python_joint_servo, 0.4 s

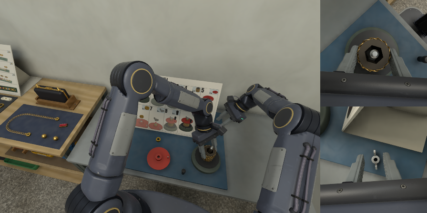R joints 1 64 -8 52 14 77 57, 597 -148 68, -21 45 -87, 91 42 0, 34. L joints -20 55 11 90 3 52 76, 393 -99 94, -34 -37 -86, -73 68 0, 54. Torso joints 517. Base. Camera 49 22 729, 63 19 -75, 29 -96 0
right.servo_j([0.017, 1.117, -0.146, 0.916, 0.244, 1.344, 0.996])
right.gripper.move(0.034)
left.servo_j([-0.345, 0.961, 0.197, 1.564, 0.055, 0.913, 1.327])
left.gripper.move(0.054)
torso.move(0.517)
base.move(0.000, 0.000, 0.000)

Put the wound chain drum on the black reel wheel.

left.servo_j([-0.345, 0.962, 0.196, 1.565, 0.054, 0.913, 1.327])
left.gripper.move(0.069)
